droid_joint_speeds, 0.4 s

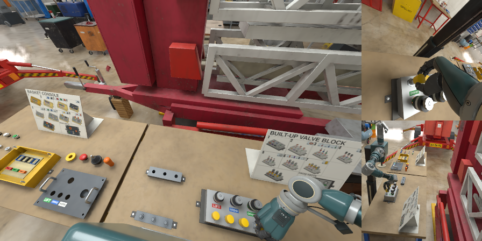R joints 39 91 -79 127 102 -72 -118, 184 -291 137, 0 0 -100, -82 57 0, 20, tips 15 29 124, 24 64 125, 6 63 125, -10 43 56, -22 41 51. Torso joints 864. Base. Camera 127 9 733, 64 13 -75, 19 -98 0

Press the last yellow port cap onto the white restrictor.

[-0.06, -0.10, -0.04, -0.12, -0.04, 0.03, -0.03, 0.95, -0.002, 0.000, 0.000, -0.003, -0.003, -0.001, 0.000, 0.000, 0.000, 0.000, 0.000, 0.000, 0.000, 0.000, 0.000, 0.000, 0.000, 0.000, 0.000]
